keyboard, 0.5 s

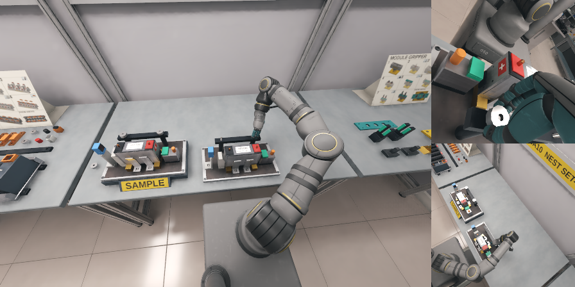R 187 514 441, -1 100 1, -38 0 -92, 23, tips 13 20 104, 18 55 106, 4 56 105. Base. Head -6 53. Camera 632, 0 80 61, 100 0 0

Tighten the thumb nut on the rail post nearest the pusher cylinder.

> a1 f1 e34 x16 thumb 0 4 -1 index 0 -3 -2 middle 0 -3 -1
